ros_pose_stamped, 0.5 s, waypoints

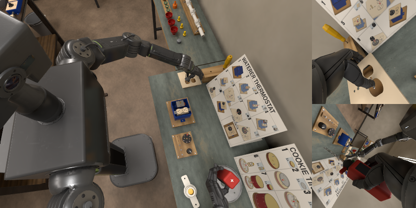R 494 -228 291, 79 56 -26, -58 82 0, 36, tips 19 10 104, 17 59 106, 2 57 106, -10 55 102, -24 83 88. L 587 312 73, -6 0 -100, -100 0 6, 63, tips 13 -3 104, 17 -78 105, 3 -78 105, -11 -78 102, -24 -83 88. Base. Camera 286 -184 953, 3 40 -92, 98 -20 -6
right_pose: {position: {x: 0.4943, y: -0.2285, z: 0.2912}, orientation: {x: -0.241, y: 0.757, z: 0.184, w: 0.579}}
right_gripper: {position: 0.0355}
right_thumb: {thumb_x: 0.0193, thumb_y: 0.0103, thumb_z: 0.1043}
right_index: {index_x: 0.0171, index_y: 0.0595, index_z: 0.1060}
right_middle: {middle_x: 0.0024, middle_y: 0.0573, middle_z: 0.1057}
right_ring: {ring_x: -0.0101, ring_y: 0.0554, ring_z: 0.1017}
right_little: {little_x: -0.0243, little_y: 0.0830, little_z: 0.0882}
left_pose: {position: {x: 0.5874, y: 0.3124, z: 0.0732}, orientation: {x: 0.707, y: -0.707, z: -0.023, w: 0.021}}
left_gripper: {position: 0.0626}
left_thumb: {thumb_x: 0.0132, thumb_y: -0.0028, thumb_z: 0.1045}
left_index: {index_x: 0.0174, index_y: -0.0778, index_z: 0.1051}
left_middle: {middle_x: 0.0034, middle_y: -0.0782, middle_z: 0.1054}
left_ring: {ring_x: -0.0105, ring_y: -0.0780, ring_z: 0.1021}
left_little: {little_x: -0.0237, little_y: -0.0833, little_z: 0.0883}
base: {forward: 0.0000, left: 0.0000, turn_left: 0.000}

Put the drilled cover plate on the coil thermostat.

right_pose: {position: {x: 0.4939, y: -0.2286, z: 0.2919}, orientation: {x: -0.241, y: 0.757, z: 0.184, w: 0.579}}
right_gripper: {position: 0.0209}
right_thumb: {thumb_x: 0.0154, thumb_y: 0.0380, thumb_z: 0.0977}
right_index: {index_x: 0.0168, index_y: 0.0454, index_z: 0.1022}
right_middle: {middle_x: 0.0032, middle_y: 0.0481, middle_z: 0.1027}
right_ring: {ring_x: -0.0106, ring_y: 0.0520, ring_z: 0.1011}
right_little: {little_x: -0.0242, little_y: 0.0830, little_z: 0.0882}
left_pose: {position: {x: 0.5585, y: 0.2599, z: 0.1364}, orientation: {x: 0.706, y: -0.707, z: -0.023, w: 0.023}}
left_gripper: {position: 0.0481}
left_thumb: {thumb_x: 0.0129, thumb_y: -0.0189, thumb_z: 0.1040}
left_index: {index_x: 0.0174, index_y: -0.0703, index_z: 0.1062}
left_middle: {middle_x: 0.0035, middle_y: -0.0738, middle_z: 0.1053}
left_ring: {ring_x: -0.0103, ring_y: -0.0757, ring_z: 0.1023}
left_little: {little_x: -0.0231, little_y: -0.0834, little_z: 0.0881}
base: {forward: 0.0000, left: 0.0001, turn_left: 0.000}
